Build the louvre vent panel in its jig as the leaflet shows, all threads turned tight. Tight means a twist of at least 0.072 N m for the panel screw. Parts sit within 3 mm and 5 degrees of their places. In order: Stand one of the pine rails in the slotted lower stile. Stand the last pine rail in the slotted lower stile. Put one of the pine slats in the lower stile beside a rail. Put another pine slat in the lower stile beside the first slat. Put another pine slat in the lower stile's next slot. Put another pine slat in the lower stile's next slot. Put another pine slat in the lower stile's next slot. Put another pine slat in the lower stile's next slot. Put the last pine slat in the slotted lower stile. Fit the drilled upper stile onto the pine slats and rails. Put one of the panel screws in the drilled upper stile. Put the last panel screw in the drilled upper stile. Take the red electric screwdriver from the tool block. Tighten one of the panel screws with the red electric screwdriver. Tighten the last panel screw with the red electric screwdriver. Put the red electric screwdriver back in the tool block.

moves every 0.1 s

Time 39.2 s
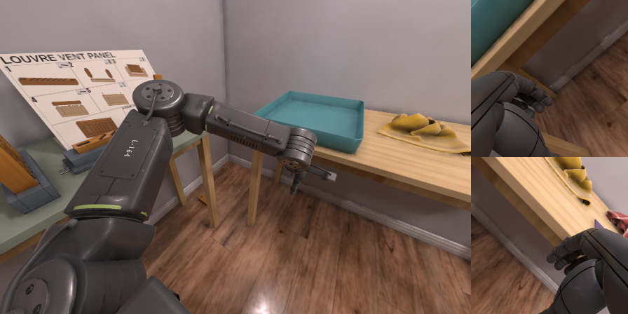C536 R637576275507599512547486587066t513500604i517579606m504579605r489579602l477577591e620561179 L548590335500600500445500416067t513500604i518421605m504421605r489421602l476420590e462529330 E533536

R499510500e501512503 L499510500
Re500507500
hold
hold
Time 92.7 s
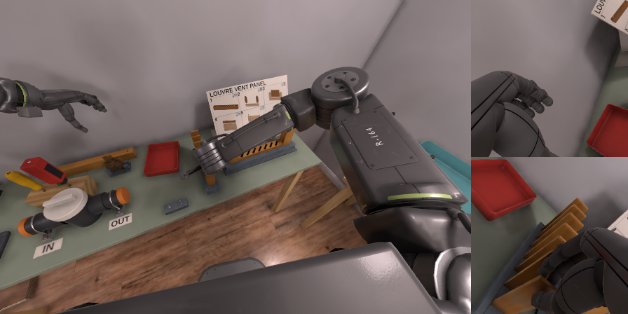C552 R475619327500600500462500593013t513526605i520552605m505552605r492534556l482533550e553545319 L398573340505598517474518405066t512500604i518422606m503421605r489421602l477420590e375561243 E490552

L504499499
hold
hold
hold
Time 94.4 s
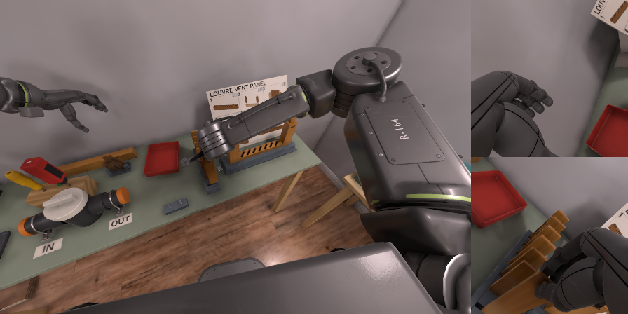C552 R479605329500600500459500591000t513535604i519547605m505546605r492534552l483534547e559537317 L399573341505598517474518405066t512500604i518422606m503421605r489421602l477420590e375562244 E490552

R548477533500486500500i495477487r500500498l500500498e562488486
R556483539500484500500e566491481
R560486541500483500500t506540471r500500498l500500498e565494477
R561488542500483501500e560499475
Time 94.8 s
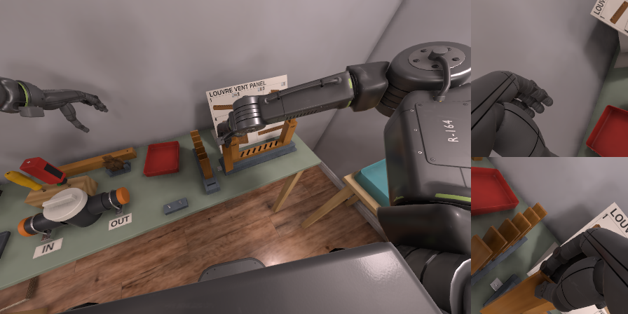C552 R496600341501600500444501583000t513535604i520547605m505546605r492534550l482534544e578533312 L399573341505598517474518405066t512500604i518422606m503421605r489421602l477420590e374562244 E490552

R561491542500483501500e553502475
R561494542500482500500m498478485r500501498l500501499
R562497543501482500500
R562499543501482500500
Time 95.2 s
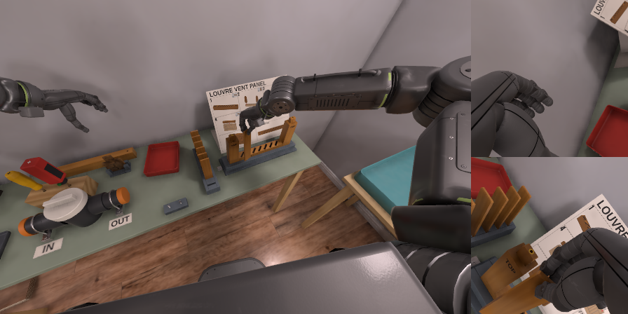C552 R515598355500600499429501571000t513535604i520547605m506546605r492535548l482534543e594535304 L399573341505598517474518405066t512500604i518422606m503421605r489421602l477420590e374562244 E490552

R562503543501482500500
R561505542501482500500
R561508542501482500500r500501499l500501499
R560509541501482500500
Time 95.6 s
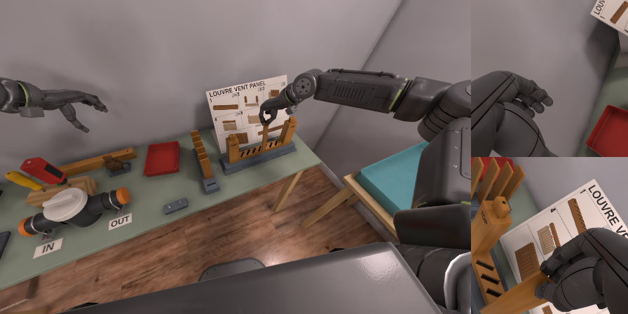C552 R534600369500600499417501556000t513535604i520547605m506546605r492535547l482535543e600542301 L399573341505598517474518405066t512500604i518422606m503421605r489421602l477420590e374562244 E490552

R557510539501483500500
R551510535501484500500e487520512
R541508528501487500500e485515512
R531505521501490500500e485511511
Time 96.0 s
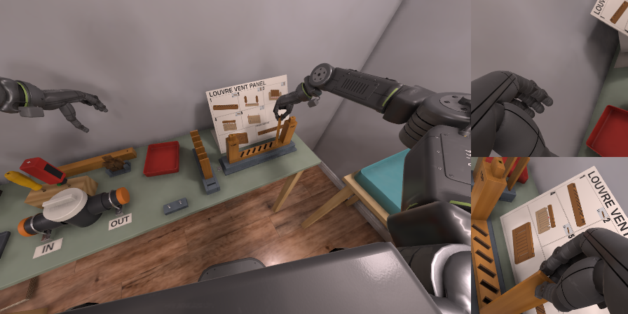C552 R549603379500600499409500542000t513535604i520547605m506546605r492535547l482535542e598549303 L399573341505598517474517405066t512500604i518422606m503421605r489421602l477420590e374562244 E490552

R519502512e489506507
Re493503505
hold
hold
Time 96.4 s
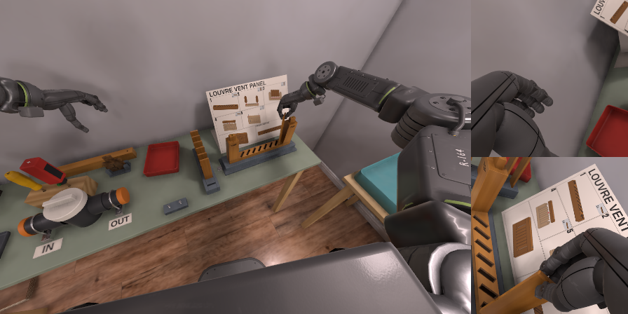C552 R553604382500600500408500539000t513535604i520547605m506546605r492535547l482535542e596550305 L399573340505598517474518405066t512500604i518422606m503421605r489421602l477420590e374561244 E490552

hold
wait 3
R499500498
hold
hold
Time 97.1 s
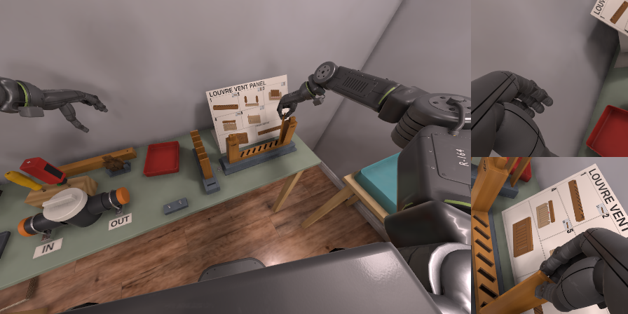C552 R553604382500600500408500539000t513535604i520547605m506546605r492535547l482535542e596550305 L399573340505598517474518405066t512500604i518422606m503421605r489421602l477420590e374562244 E490552

R500499499t506539472i494476487r499501500
hold
hold
R501501499502499504500
R501504499504498508500
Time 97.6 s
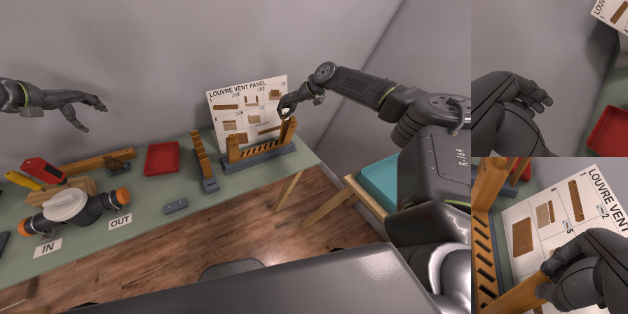C552 R553604382500600500408500538000t513535604i520547605m506546605r491536547l482535542e596550305 L399573340505598517474518405066t512500604i518422606m503421605r489421602l477420590e374562244 E490552

R502508499
R501511498502499505500
R501513498
R500514499
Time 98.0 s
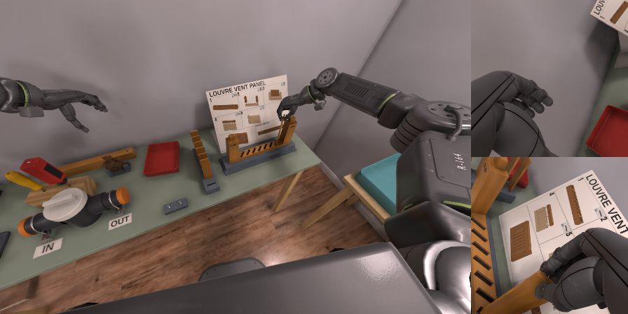C552 R553607382493600503407493537000t513535604i520547605m506546605r491536547l482535542e597554304 L399573340505598517474517405066t512500604i518422606m503421605r489421602l477420590e374562244 E490552

R500515499
R500516499
hold
R500507498
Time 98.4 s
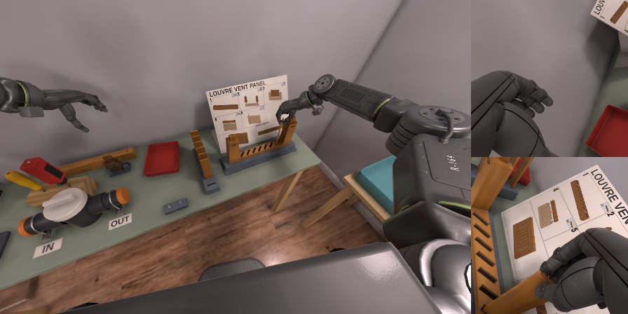C552 R553612382493600503407492537000t513535604i520547605m506546605r491536547l482535542e597556304 L399573341505598517474518405066t512500604i518422606m503421605r489421602l477420590e374562244 E490552

hold
hold
hold
hold
R501501499t502522489i497487494m499488493
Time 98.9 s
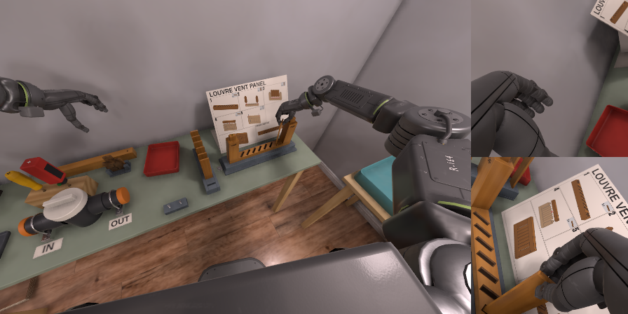C552 R553612382493600503407492537000t513535604i520547605m506546605r491536547l482535542e597556304 L399573341505598517474518405066t512500604i518422606m503421605r489421602l477420590e374562244 E490552

Rt500499500i500499500m500499500
R501500499i500501500m499501500
Rt500499500i500502500m499502500
Ri500503500m500502500
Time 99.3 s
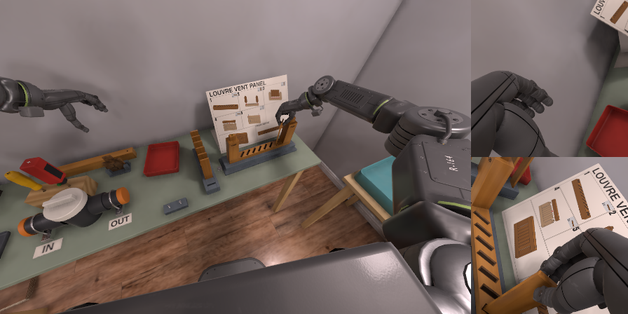C552 R553612382493600503407492537004t513531604i520549606m506548605r491536547l482535542e597556304 L399573341505598517474517405066t512500604i518422606m503421605r489421602l477420590e374562244 E490552

Rt500499500i500503500m500503500
Rt500494500i500505500m499505500r500498502l500499503
Ri500503500r500499503l500499502
Rt500496500i500501500m499501500r500498506l500499504
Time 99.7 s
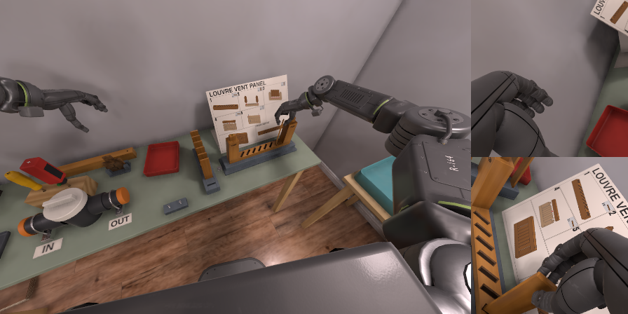C552 R553612382493600503407492537014t513527604i520553606m505553605r491535549l481535544e597556304 L399573341505598517474518405066t512500604i518422606m503421605r489421602l477420590e374562244 E490552

Rr500500504l501498503
Rm500499500r500500502l501499504
Rr500500502
R500494498l500499502
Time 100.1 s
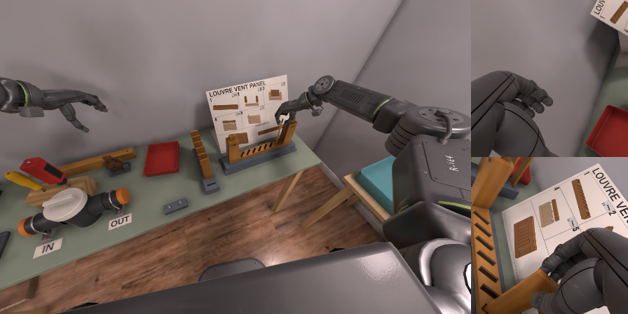C552 R553612382493600503407492537013t513526604i520552606m505552605r491534553l482533548e597556304 L399573340505598517474517405066t512500604i518422606m503421605r489421602l477420590e374562244 E490552

R500485497l500500501
R497479489500502500500r500500502l500500501e510485493
R491478475500504500500
R484483458499506500500
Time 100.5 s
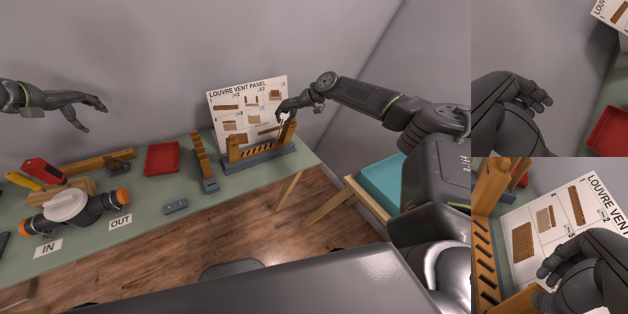C552 R551607378494600503408493539013t513526604i520552606m505552605r491534555l482533550e600553302 L399574340505598517474517405066t512500604i518422606m503421605r489421602l477420590e374562243 E490552

R478490444499508500500
R470495438499510500500
R462498438499512499500
R452499443498514499500e508484490
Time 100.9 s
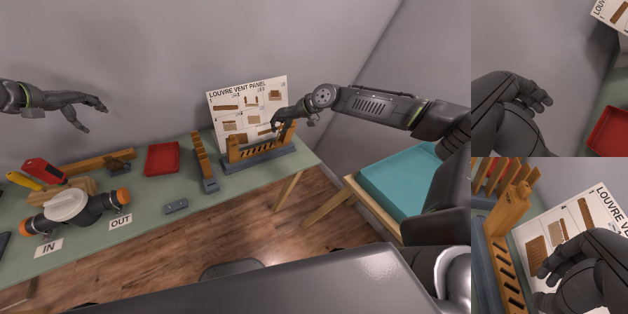C552 R542606361496600503413494550013t513526604i520552606m505552605r491534555l482533550e609549293 L399574341505598517474517405066t512500604i518422606m503421605r489421602l477420590e374562244 E490552

R444499449498516500500e495481503
R439499455498517500500e485483514
R437499458498518500500
R436499460498518500500
